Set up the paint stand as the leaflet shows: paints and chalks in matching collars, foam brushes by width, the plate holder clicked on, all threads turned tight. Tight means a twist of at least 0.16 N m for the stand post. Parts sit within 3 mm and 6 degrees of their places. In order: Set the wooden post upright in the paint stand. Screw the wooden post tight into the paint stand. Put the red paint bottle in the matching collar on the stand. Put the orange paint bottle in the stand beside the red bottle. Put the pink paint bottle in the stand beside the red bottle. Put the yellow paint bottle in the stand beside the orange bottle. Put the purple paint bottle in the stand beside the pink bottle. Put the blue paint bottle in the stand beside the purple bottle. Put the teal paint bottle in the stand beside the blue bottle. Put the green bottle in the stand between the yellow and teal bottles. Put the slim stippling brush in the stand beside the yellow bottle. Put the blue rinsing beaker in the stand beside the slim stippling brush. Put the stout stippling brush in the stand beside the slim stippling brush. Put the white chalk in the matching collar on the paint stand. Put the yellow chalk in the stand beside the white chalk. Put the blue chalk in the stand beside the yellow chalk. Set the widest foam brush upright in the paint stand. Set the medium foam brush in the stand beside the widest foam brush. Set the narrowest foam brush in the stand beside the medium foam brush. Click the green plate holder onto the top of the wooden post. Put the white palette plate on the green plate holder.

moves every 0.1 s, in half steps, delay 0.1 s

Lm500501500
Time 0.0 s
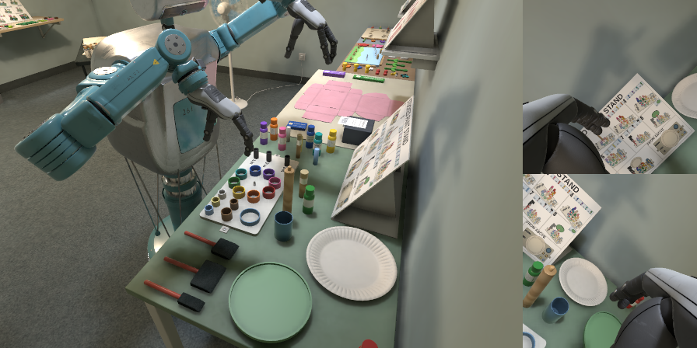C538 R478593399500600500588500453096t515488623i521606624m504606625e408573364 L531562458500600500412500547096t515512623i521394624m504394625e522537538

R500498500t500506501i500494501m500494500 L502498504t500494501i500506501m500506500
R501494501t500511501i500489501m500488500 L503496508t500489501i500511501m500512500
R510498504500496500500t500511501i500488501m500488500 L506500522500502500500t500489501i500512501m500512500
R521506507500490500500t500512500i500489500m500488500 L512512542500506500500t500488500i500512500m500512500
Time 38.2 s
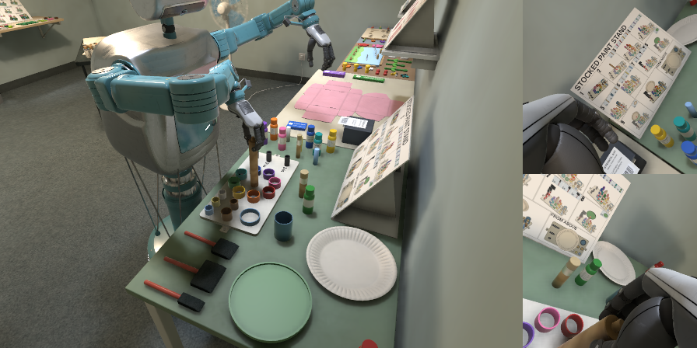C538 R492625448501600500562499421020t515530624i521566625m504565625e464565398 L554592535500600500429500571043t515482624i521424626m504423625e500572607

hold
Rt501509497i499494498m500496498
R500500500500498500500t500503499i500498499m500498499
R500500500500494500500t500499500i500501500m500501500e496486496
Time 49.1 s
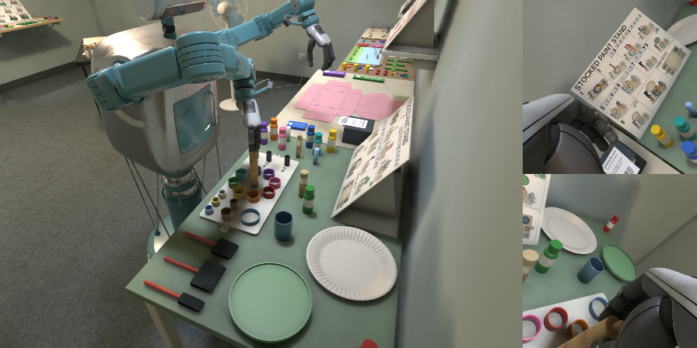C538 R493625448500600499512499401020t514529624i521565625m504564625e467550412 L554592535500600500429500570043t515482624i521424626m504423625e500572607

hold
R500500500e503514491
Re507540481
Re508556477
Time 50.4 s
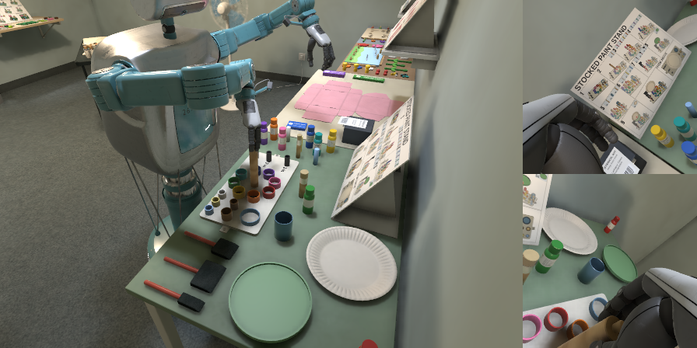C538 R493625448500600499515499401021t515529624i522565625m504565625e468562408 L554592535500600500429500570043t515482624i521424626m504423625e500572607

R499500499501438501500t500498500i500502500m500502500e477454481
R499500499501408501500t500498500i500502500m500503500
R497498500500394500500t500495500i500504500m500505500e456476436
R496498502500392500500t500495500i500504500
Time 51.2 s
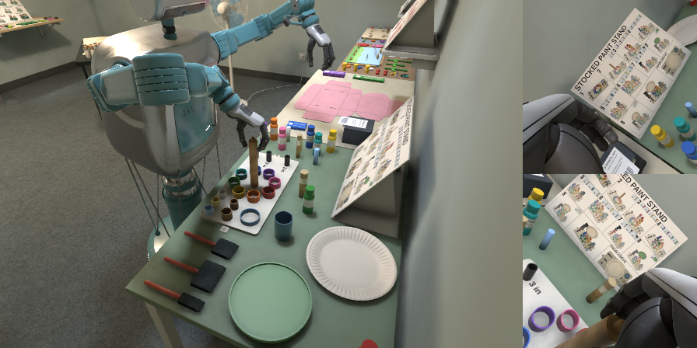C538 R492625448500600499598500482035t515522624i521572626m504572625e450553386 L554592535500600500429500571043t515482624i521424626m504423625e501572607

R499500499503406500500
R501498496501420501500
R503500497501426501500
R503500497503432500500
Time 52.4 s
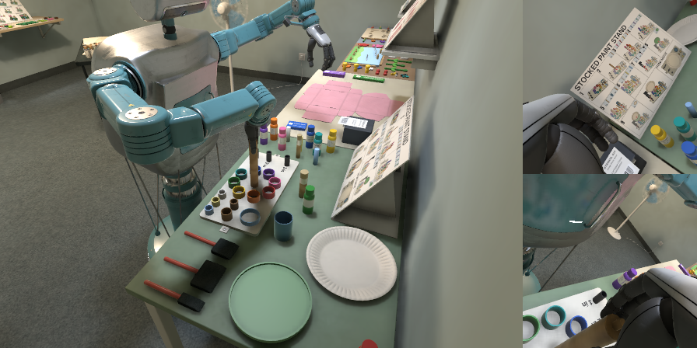C538 R492625447500600501476499597035t515522624i521572626m504572625e449576380 L554592535500600500429500570043t515482624i521424626m504423625e501572607

R503500500497400500500
R503502500497414500500e555490561
R503500500497440500500
R500500500497472500500
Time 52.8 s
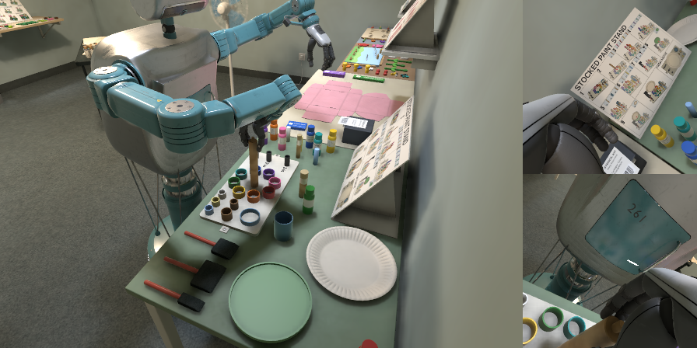C538 R492625447499600502424498565035t515522624i521572626m504572625e459576390 L554592535500600500429500570043t515482624i521424626m504423625e500572607

R500502500499492499500
hold
hold
R501500499t500506500i500494500m500495500
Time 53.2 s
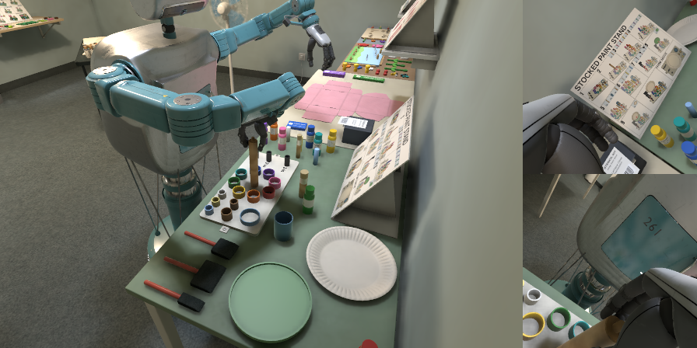C538 R492625447499600501416499554035t515522624i521572626m504572625e461575393 L554592535500600500429500571043t515482624i521424626m504423625e500572607

R501500499499502499500
R501500499500504500500t500506500i500494500m500495500
R501500499500504500500t500505500i500499500m500495500
R501500499500504500500t500504500m501500500
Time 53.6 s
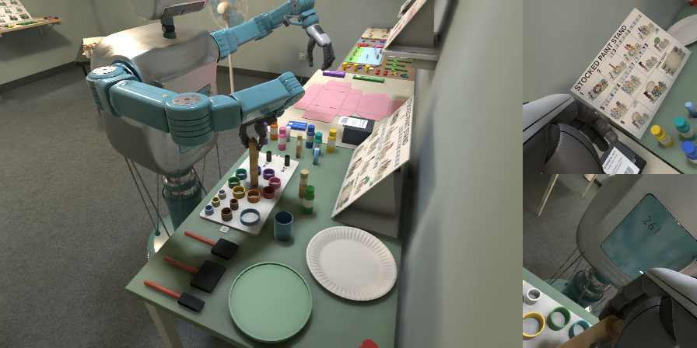C538 R492625447499600501417499556023t515529625i522567626m504567626e461575393 L554592535500600500429500570043t515482624i521424626m504423625e500572607

R501500499500508500500t500500499i499497499m501499499
R500500500500518500500t501506498i499491498m500496498e490494487
R499500499500532500500t502513496i499487497m500493498
R499500499500558500500t502518494i499485495m500492497
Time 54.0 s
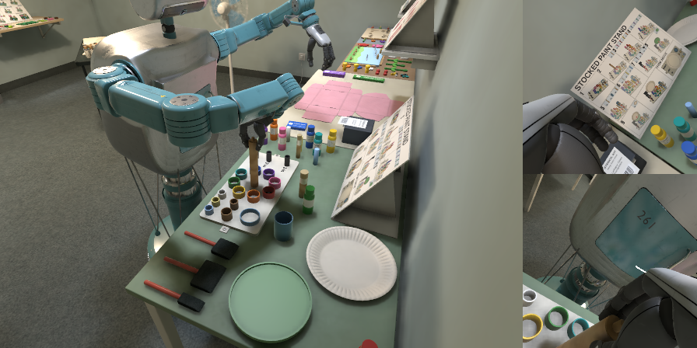C538 R492625447500600500423499564022t515530624i521566626m504567625e460575391 L554592535500600500429500570043t515482624i521424626m504423625e500572607

R500500500500582500500e446494443
R500500500501596499500
R499500499501598499500
R499500499501598499500e430476449
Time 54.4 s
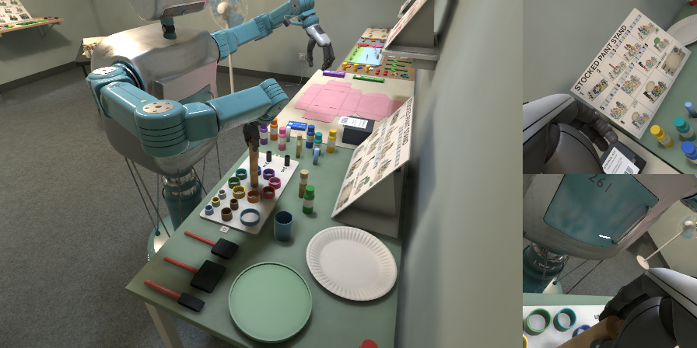C538 R492625447500600500472500596020t515531624i521565625m504566625e450574381 L554592535500600500429500571043t515482624i521424626m504423625e500572607

R500500500501598499500t502517495
R500500500501590499500
R500498500501580499500e462440488
R500498500501574499500
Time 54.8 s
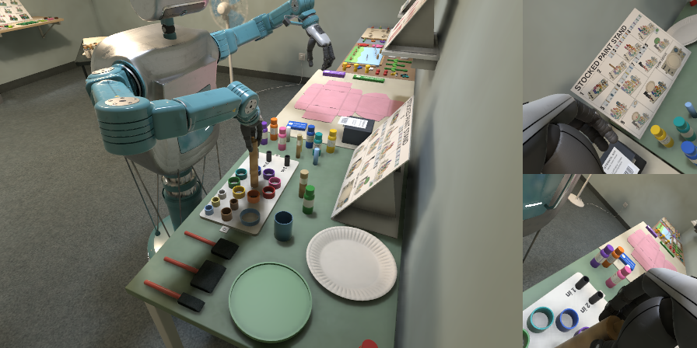C538 R491625447501600500545500589020t515531624i521565625m504566625e435564373 L554592535500600500429500570043t515482624i521424626m504423625e500572607

R500500500501572499500e487466502
R500500500501570499500e494518492
R500500500501568499500e507544496
R500500500501566499500
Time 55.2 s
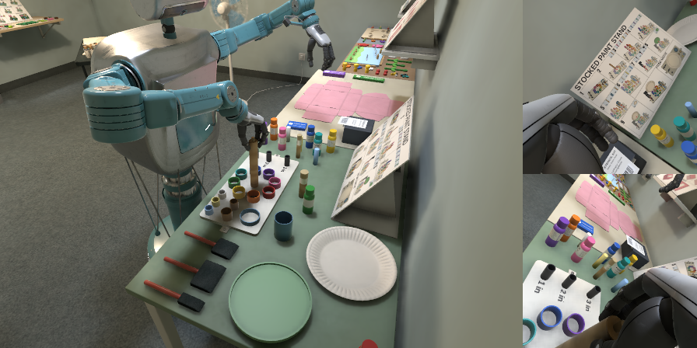C538 R491625448501600500583499556020t515531624i521565625m504566625e435564372 L554592535499600500429500570043t515482624i521424626m504423625e500572607

R500498500501550499500
hold
hold
hold
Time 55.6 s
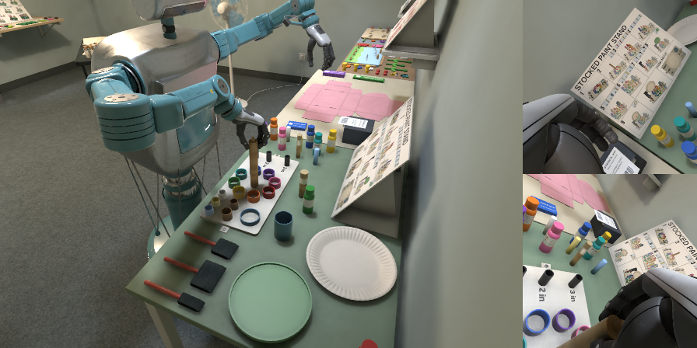C538 R492625448502600500593498536020t515531624i521565625m504566625e437566373 L554592535500600500429500570043t515482624i521424626m504423625e500572607

Rt501512497i500490498m500495499
R500500497500494500500t500504499i500497499m500499499
R500500497500482500500t500499500i500501500m500501500
R500500497499470501500t500499500i499501500m500501500
R500500497499450501500t499498500i499501500m500502500e483486492
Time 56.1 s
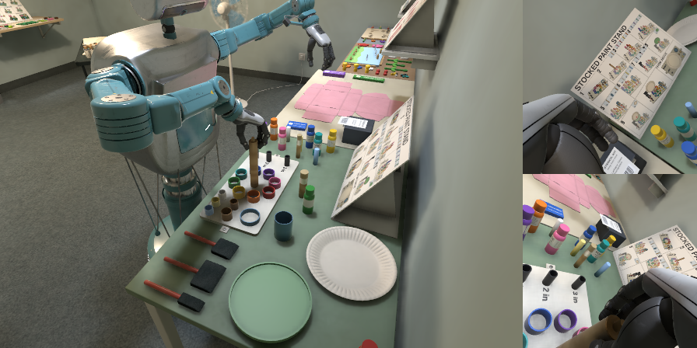C538 R492625448501600500588499547024t515529624i521568626m503567625e435566372 L554592535500600500429500571043t515482624i521424626m504423625e500572607

R499500499500434500500t500498500i500502500m500503500
R500500497500430500500t500494500i500504499m500505500
R503500497500428500500i500504499
R503500500500426500500i500502500m501501500e517550502
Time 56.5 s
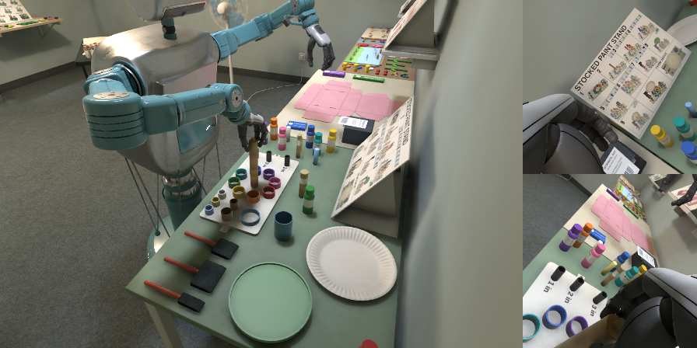C538 R492625447501600500555500584033t515524624i521572625m503572625e434565372 L554592535500600500429500570043t515482624i521424626m504423625e501572607

R501500499500420500500t500498500
R500502497500410500500
R501500499500402500500
R503500500499400501500
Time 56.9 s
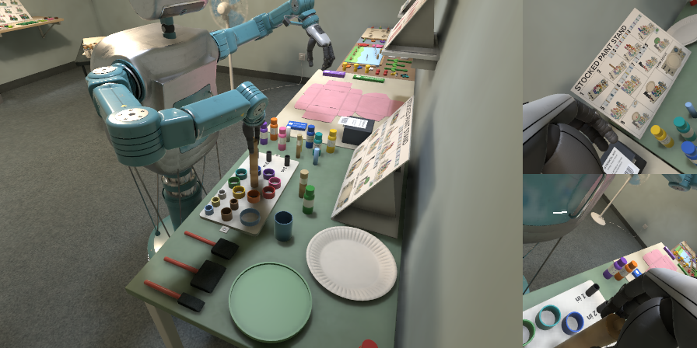C538 R492625447501600501493499600035t515522624i521572626m504571625e443576376 L554592535500600500429500570043t515482624i521424626m504423625e500572607

R503500500499400501500e572510558
R503500500499400499500
R503500500497408500500e562492562
R501502501497424500500e551484557
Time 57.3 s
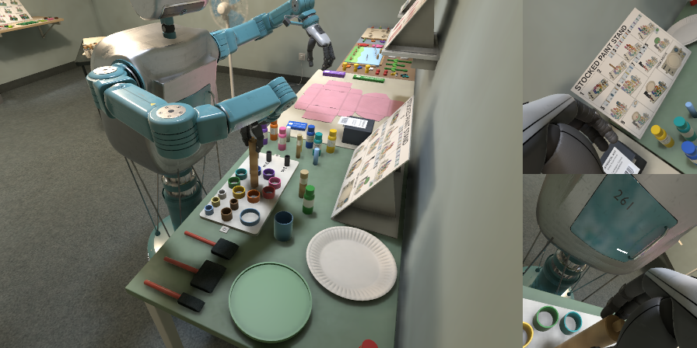C538 R492625447500600502435499576035t515522624i521572626m504571625e454578385 L554592535500600500429500570043t515482624i521424626m504423625e500572607

R501500501497450500500
R500500500497478500500
hold
hold
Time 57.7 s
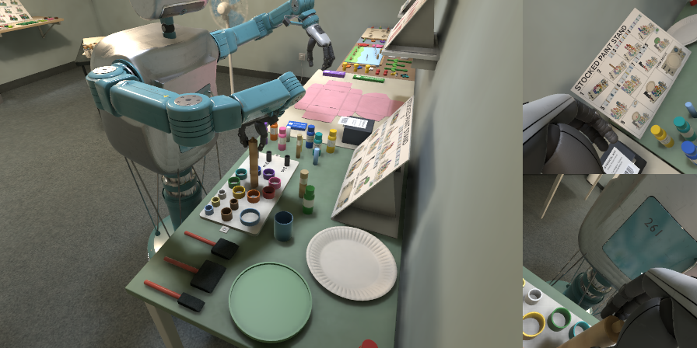C538 R492625447499600501415499553035t515522624i521572626m504571625e461576394 L554592535500600500429500570043t515482624i521424626m504423625e500572607

Ri500499500
Rt500504500i500494500m500495500
R501500501
R501500501500502500500t500504500i500494500m500495500
R500500500500504500500t500503500i500499500m499500500
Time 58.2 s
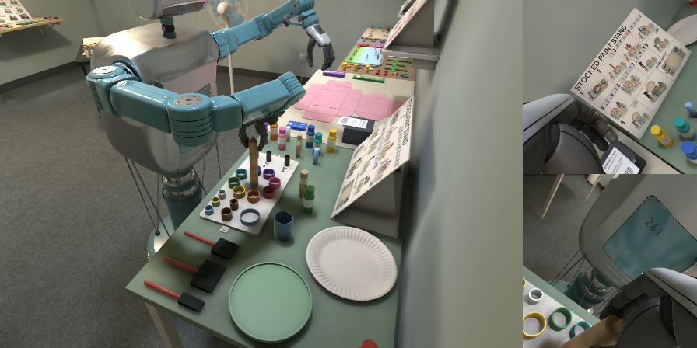C538 R492625447499600500415499553028t515525624i521568626m504568625e462576394 L554592535500600500429500570043t515482624i521424626m504423625e500572607

R501500499501506499500t500503501m500501500
R501500499501508499500t500503501m500501500
R500500500500518500500t500504500
R500500500500528500500t500506500
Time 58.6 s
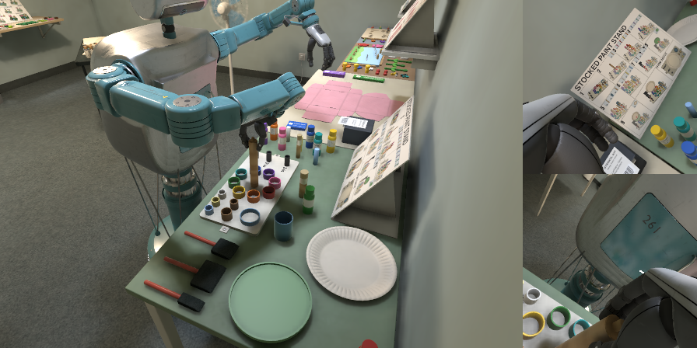C538 R492625447500600501418499558025t515529625i521568626m504568625e460576392 L554592535500600500429500570043t515482624i521424626m504423625e500572607

R500500500500534500500t500506498i500495498m500498499
R500500500500538500500t502516495i499487497m500494498e478494474
R499500501500538500500t503524490i499481494m500491497
R500500500500538500500t503520493i499485496m500494498
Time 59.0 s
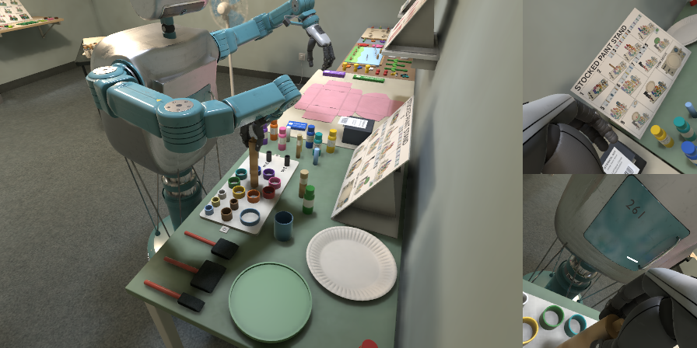C538 R492625447500600500436500577021t514531624i521567625m504567625e456576387 L554592535500600500429500570043t515482624i521424626m504423625e500572607

R500498500501540499500
R500498500501540499500
R500500500500540500500
R500500500500540500500e473490477
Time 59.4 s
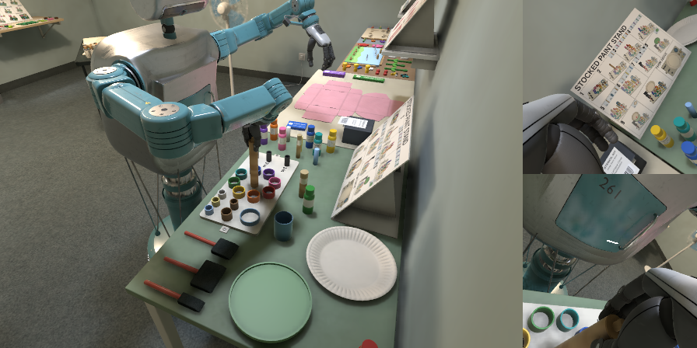C538 R492625447500600500461500592020t514531624i522566626m504566625e450576381 L554592535500600500429500571043t515482624i521424626m504423625e500572607

R500498500501538499500
R500498500501538499500t504521493i499485495
R501498501500540500500t505524491i498483494m500493497
R501498501500540500500t507526490i498482494m500492497
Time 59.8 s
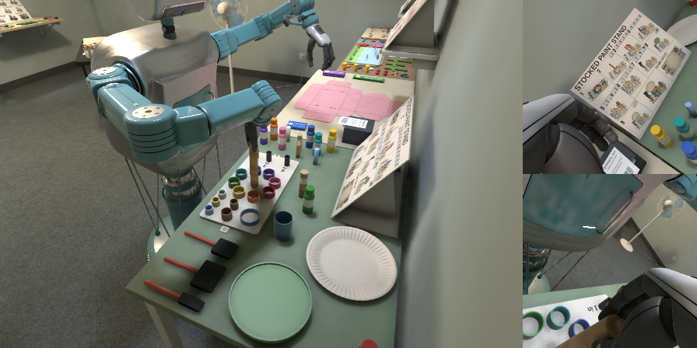C538 R492625447500600501489500599020t512532624i522566625m504567625e444574376 L554592535500600500429500570043t515482624i521424626m504423625e501572607

R501498501501540499500t508528489i498482493e476484485
R501498501501540499500
R501498501501540499500
R503498500500540500500
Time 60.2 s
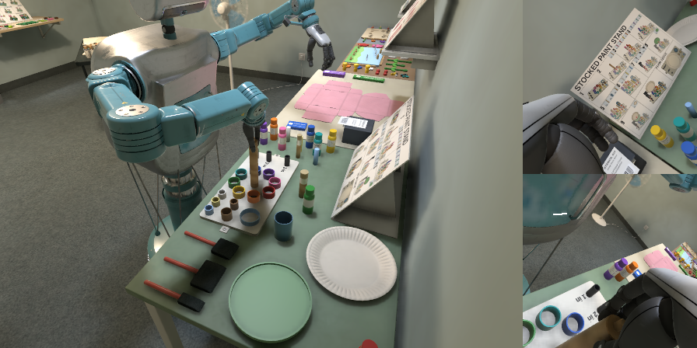C538 R491625447501600501518499598019t510532624i522565625m503566625e438571373 L554592535500600500429500571043t515482624i521424626m504423625e501572607

R504498501500540500500t512528489i498483494m501492497
R504498501501538499500
R503498500501524499500t514528488
R503498500500510500500
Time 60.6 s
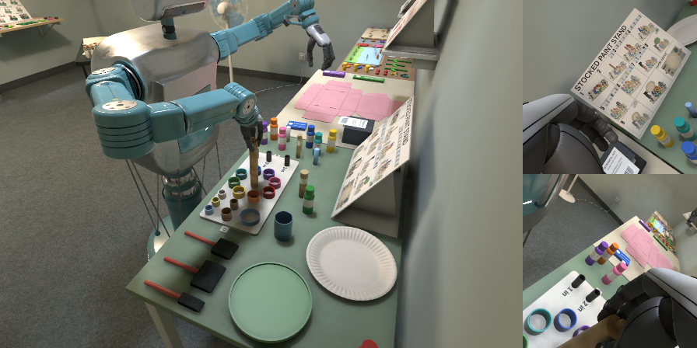C538 R491625447501600501543499590018t509532624i523564625m504566625e435568372 L554592535500600500429500570043t515482624i521424626m504423625e501572607

Rt516528488i497483494
hold
Rt513522493i498487496m500494498
R503498500500500500500t504507499i499495499m500498500
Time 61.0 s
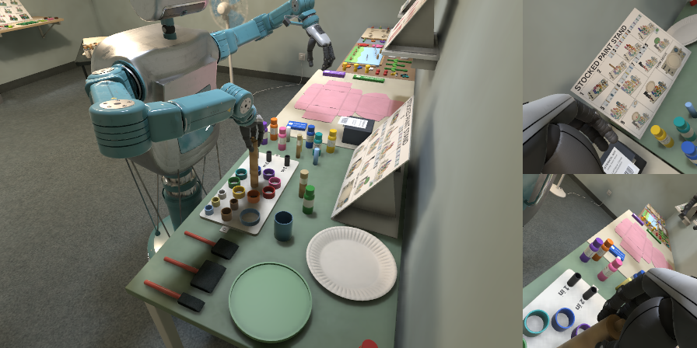C538 R491625447501600501544499590018t509532624i523564625m504567625e435568372 L554592535500600500429500570043t515482624i521424626m504423625e501572607

R503498500499496499500t499500500i500501500m500501500
R503498500499484499500t499499500e507500504
R503500500500472500500t500499499i500502499m500502499
R501500499500460500500t500499499i500502500m500503500
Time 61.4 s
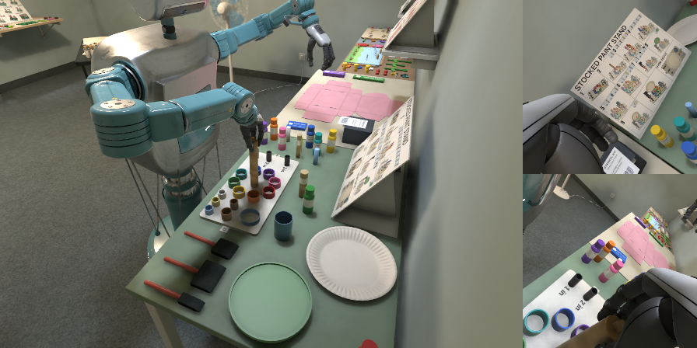C538 R492625447501600501537499593023t509529624i524566625m504567625e436569372 L554591535500600500429500570043t515482624i521424626m504423625e500572607

R501502499500454500500t501494499i500505500m500506500
R501500499500468500500t504491500i499506500
Rt505494501i498504500m500502501
R499500501499498501500i498501500m500499501
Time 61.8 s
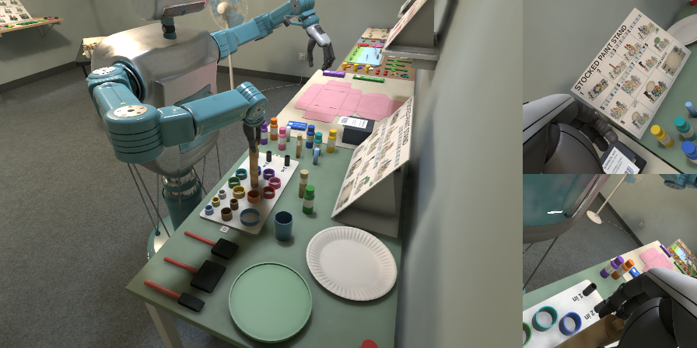C538 R492625447501600501512498599035t511522623i523572625m504573624e440572374 L554592535500600500429500570043t515482624i521424626m504423625e501572607

Rt502500501
Rt502500500
Rt501503500i499499500m500497500
R499500499t501505500i500496501m500495500
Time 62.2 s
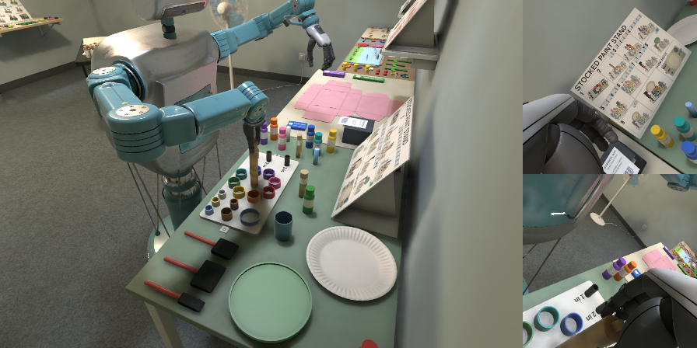C538 R492625447500600501512499599035t515522624i521572625m504572625e440572374 L554592535500600500429500570043t515482624i521424626m504423625e500572607

R497500497500502500500m500495500
R499500499500504500500t500504500i500495500m500495500
R500500500500504500500t500504500i500493500m500497500
R500500500500504500500t500504500i500493500m500500499
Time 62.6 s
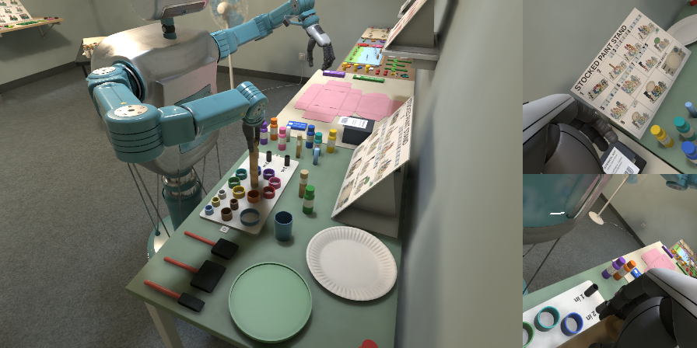C538 R492625447500600501514499599024t515527624i521567626m504566626e440572374 L554592535500600500429500570043t515482624i521424626m504423625e500572607

R499502499500506500500t500504500i500499499
R499502499500516500500t500505499i499494498m500496499e489486495
R500500500500528500500t502515495i499487496m501492498
R500500500500534500500t503524491i499480494m501489497
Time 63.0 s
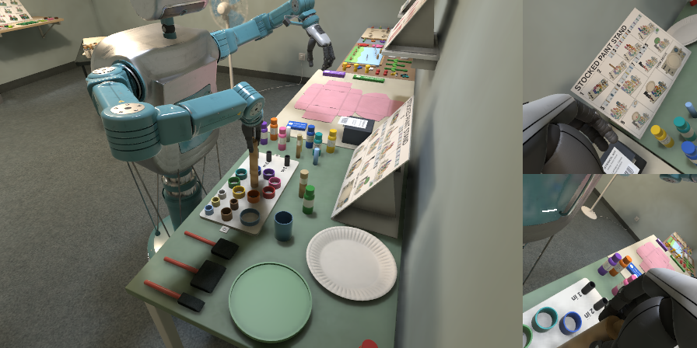C538 R491625447500600501522499597022t515529624i521566626m504566625e438571373 L554592535500600500429500570043t515482624i521424626m504423625e500572607

R500500500500538500500t504527490i499480493m501489496
R501500499500540500500t504526490m500489496
R501500499499540499500
R501498499499540499500t507526490
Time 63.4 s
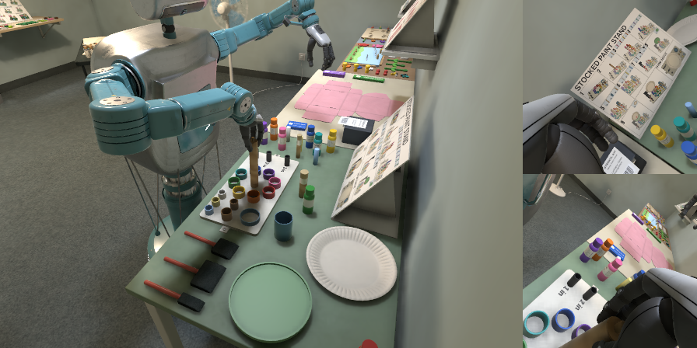C538 R491625448500600501548499588019t511531624i523562625m504566625e435567372 L554592535500600500429500570043t515482624i521424626m504423625e500572607

R503498497501540499500t509526490i497483494m501488496
R503500497501540499500e493484499
R504500496500540500500t512526490i498485494
R507500496497542500500
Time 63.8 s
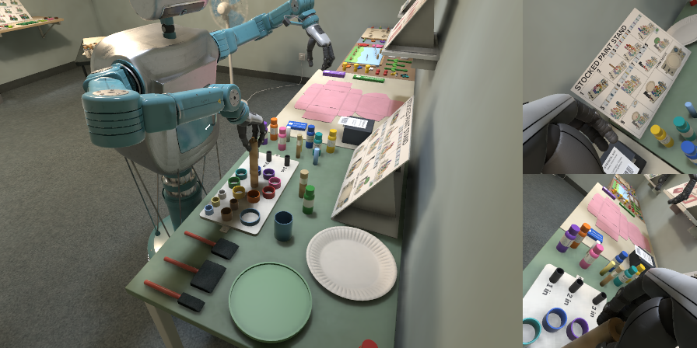C538 R491625449501600501573499569017t513532623i522560625m504567626e434563372 L554592535500600500429500570043t515482624i521424626m504423625e500572607

R507500493499540499500t508524490m500485494
R507498490499526499500t500521492i498486495m500483494
Rt495514494i498487495m500486495
Rt494510496
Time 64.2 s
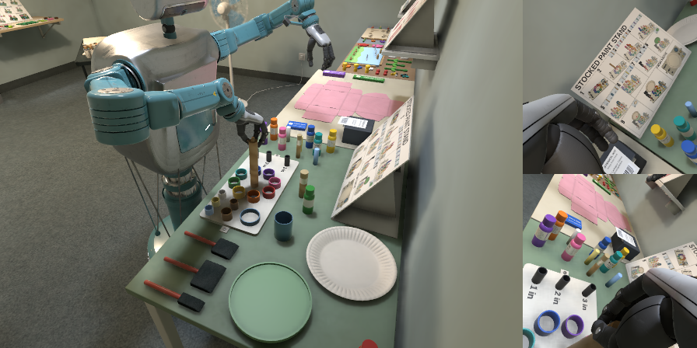C538 R491625450501600501584499555000t525546619i522556624m504565626e435563373 L554592535500600500429500570043t515482624i521424626m504423625e500572607

Rt494511495i499487494m500486495
Rt495511495
Rt493502499i499494497m501492497
R505496486t492485504i500509501m501503499
R505490486t491473505i501519502m500510499
R505482486t490470505i500520502m500510499
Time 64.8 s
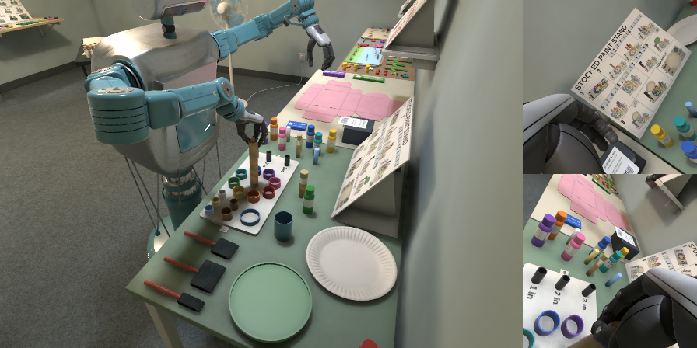C538 R491625449501600500584499555007t524542621i522560624m504568626e435562373 L554592535500600500429500570043t515482624i521424626m504423625e500572607

R503466491500502500500t490475501i499516500m500508499
R501448499500504500500t497491500i499505500m500503500e489464503
R504424496500514500500t500499500i499500500e486448509 Le500500500
R511414486500526500500t501503500
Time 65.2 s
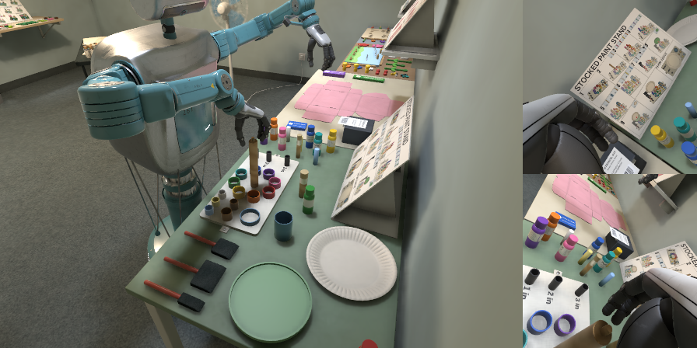C538 R492616447501600500586499552049t514514624i521578625m504577625e432555373 L554592535500600500429500571043t515482624i521424626m504423625e500572607

R526440458500532500500t501503500m500499500
R542476433500534500500
R551508418501536501500
R552526414499536501500e490512490
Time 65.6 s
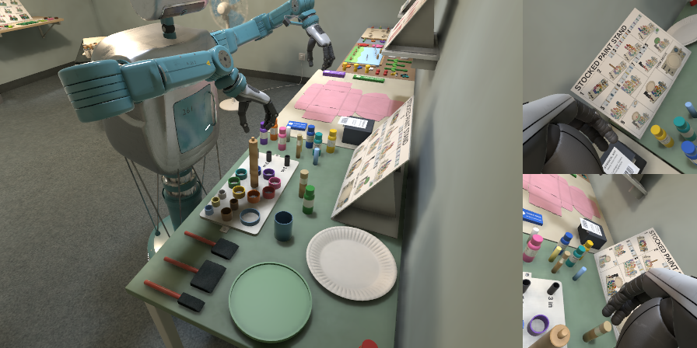C538 R497605439502600500594499533045t515517624i521577626m504577625e429552373 L554592535500600500429500570043t515482624i521424626m504423625e500572607

R551532415499536501500
R552532417499536499500
R552534417499536499500
R551534415500536500500
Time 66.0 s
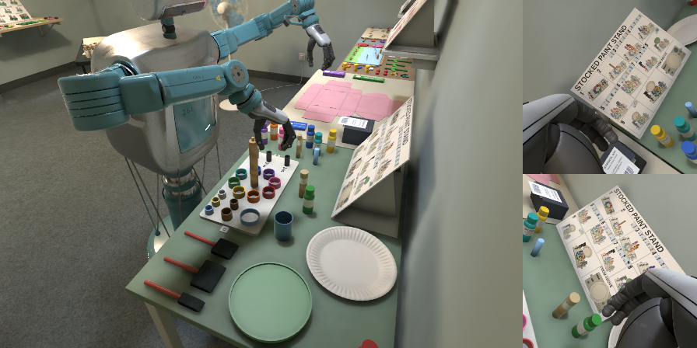C538 R509612419500600500600500504044t515517624i521577626m504576625e428557371 L554592535500600500429500570043t515482624i521424626m504423625e500572607

R552532417500536500500e514512503
R552534417499536499500
R552532417499536499500
R551534418499536499500
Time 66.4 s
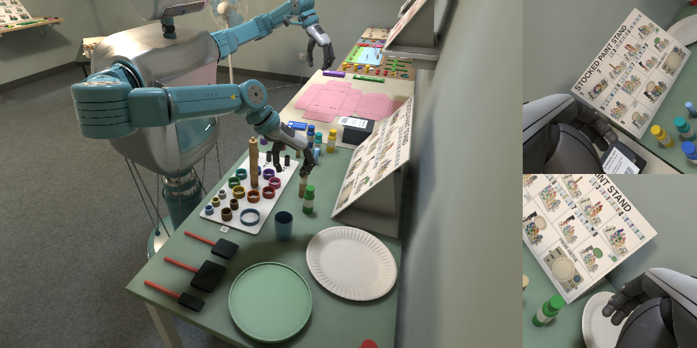C538 R520620401500600500597500477044t515517624i521577626m504576625e433561372 L554592535500600500429500570043t515482624i521424626m504423625e500572607

R552532417499536499500
R551530418499536499500
R545528430499530499500e537514519
R536524445499524499500
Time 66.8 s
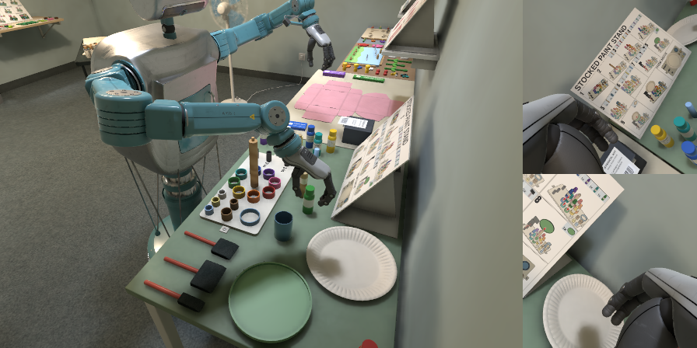C538 R529626385500600500589500455044t515517624i521577626m504576625e438565374 L554592535500600500429500570043t515482624i521424626m504423625e500572607

R525520466499516499500
R511518483500510500500
R504510493
hold
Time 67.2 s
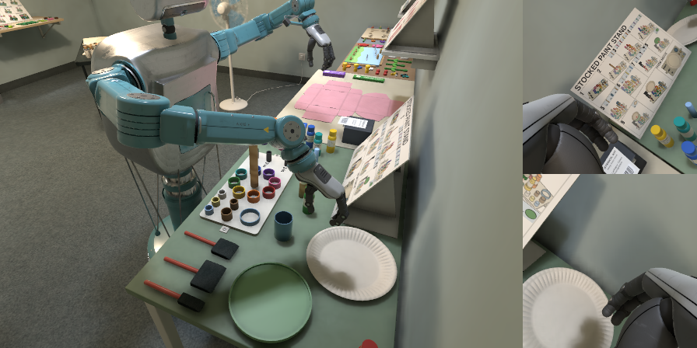C538 R535631376500600500582501443044t515517624i521577626m504576625e444567377 L554592535500600500429500570043t515482624i521424626m504423625e501572607

hold
hold
B502497500
B509488500
B518476500
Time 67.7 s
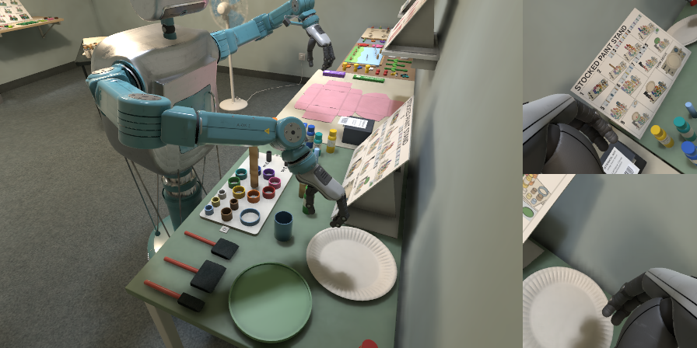C538 R535630375500600500582500443044t515517624i521577626m504576625e444567374 L554592534500600500429500570043t515482624i521424626m504423625e501572605

R501504493500500500500 B526465499
R501504496 B531457499
B533455499
R500500500 B531458500
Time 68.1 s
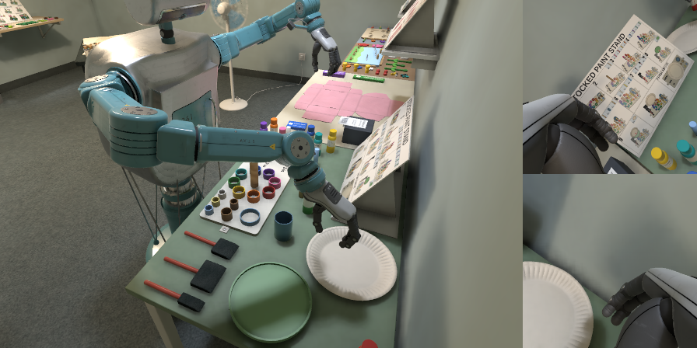C538 R538631355500600500582500443044t515517624i521577626m504576625e447567353 L557592514500600500429500571043t515482624i521424626m504423625e504572583

B526465500
B519475500
B510488500
hold
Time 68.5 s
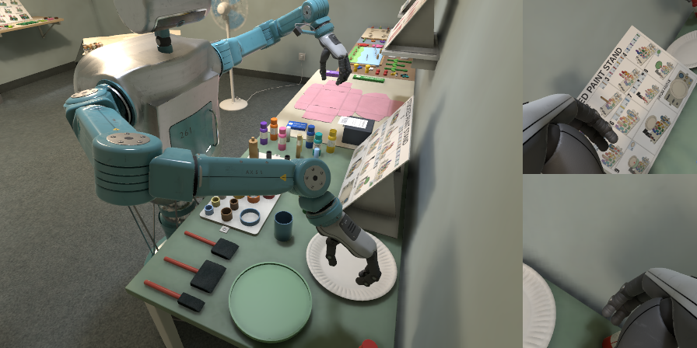C538 R540631337500600500582500443044t515517624i521577626m504576625e449567338 L560592495500600500429499571043t515482624i521424626m504423625e507572568

hold
hold
hold
hold
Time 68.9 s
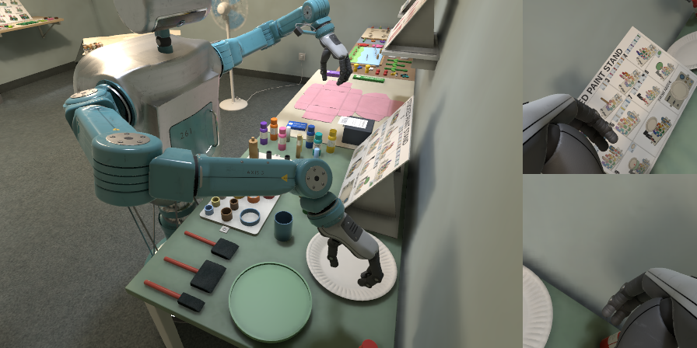C538 R540631338500600500582500443044t515517624i521577626m504576625e449567339 L560592497500600500429500571043t515482624i521424626m504423625e507572569

hold
R500500497
R501504484
R504508467
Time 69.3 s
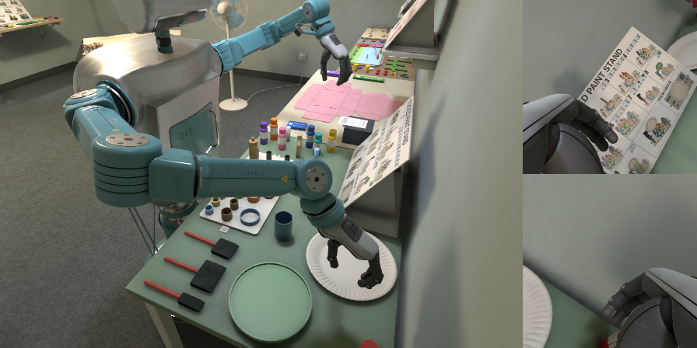C538 R540631337500600500582500443044t515517624i521577626m504576625e449568339 L560592496500600500429500571043t515482624i521424626m504423625e507572569

R507510449
R510514432
R511518419
R512520415
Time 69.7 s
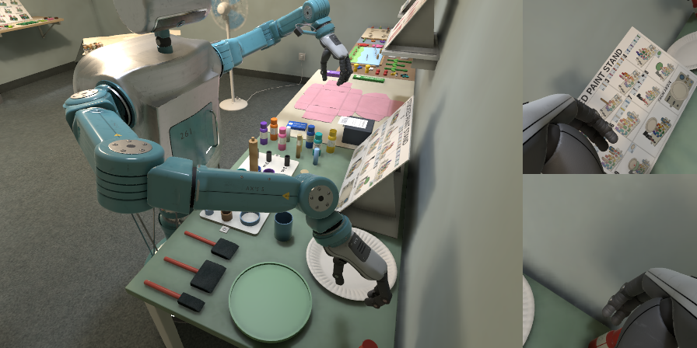C538 R542633327500600500582500443044t515517624i521577626m504576625e450571339 L560592496500600500429500571043t515482624i521424626m504423625e507572569

R511516422
R509514436
R506512459
R504512476
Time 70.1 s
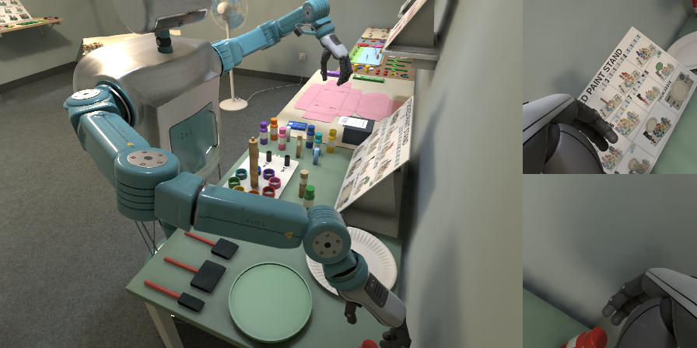C538 R544637311500600501582501443044t515517624i521577626m504576625e454577342 L560592496500600500429500571043t515482624i521424626m504423625e507572569

R503508489
hold
R500500500
hold
